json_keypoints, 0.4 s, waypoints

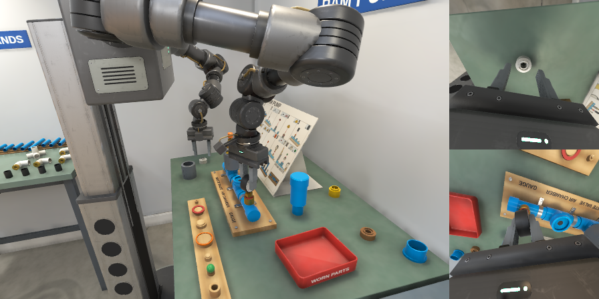R 332 -152 123, 0 0 -100, -57 82 0, 22. L 204 285 48, 0 0 -100, 98 -20 0, 53. Base. Camera 216 -767 491, 8 92 -38, 99 -11 -6
{"right": {"points": [332.0, -152.2, 243.2, 344.2, -169.3, 123.3, 320.4, -135.3, 123.2]}, "left": {"points": [204.0, 285.5, 167.6, 239.8, 278.3, 47.7, 168.5, 292.6, 47.6]}, "base": [0.0, 0.0, 0.000]}

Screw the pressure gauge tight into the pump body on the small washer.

{"right": {"points": [332.1, -152.1, 242.1, 356.6, -186.8, 122.2, 308.2, -117.6, 122.0]}, "left": {"points": [204.1, 285.5, 167.6, 239.9, 278.4, 47.6, 168.6, 292.7, 47.5]}, "base": [0.0, 0.0, 0.001]}
